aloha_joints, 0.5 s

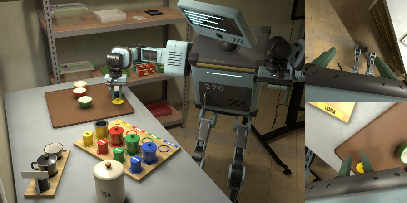R joints -39 53 82 130 86 -102 -14, 215 -545 857, 0 0 -100, 32 -95 0, 28. L joints 149 48 -82 119 -60 105 -104, 391 202 1058, 0 0 -100, 0 -100 0, 110. Torso joints 326. Base. Camera 1640 151 1654, -84 -29 -46, -33 94 0
[2.599, 0.840, -1.425, 2.069, -1.050, 1.834, -1.819, 1.00, -0.683, 0.933, 1.437, 2.277, 1.504, -1.788, -0.250, 0.26, 0.326, 0.000, 0.000, 0.000]

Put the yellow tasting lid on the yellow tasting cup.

[2.599, 0.839, -1.426, 2.068, -1.051, 1.834, -1.820, 1.00, -0.732, 0.655, 1.460, 2.227, 1.429, -1.747, -0.583, 0.26, 0.326, 0.000, 0.000, 0.000]
